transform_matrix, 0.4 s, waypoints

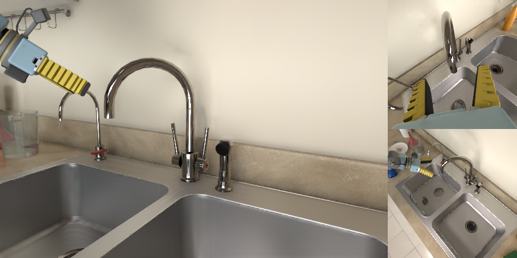R 635 -19 432, 71 -44 -55, -50 -86 4, 92. Camera 218 -515 475, 86 46 -20, 48 -88 2
matrix: 0.495 -0.504 0.708 0.635 -0.251 -0.863 -0.439 -0.019 0.832 0.040 -0.554 0.432; gripper: 0.092

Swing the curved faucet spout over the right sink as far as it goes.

matrix: 0.466 -0.519 0.716 0.636 -0.287 -0.855 -0.433 -0.015 0.837 -0.004 -0.547 0.442
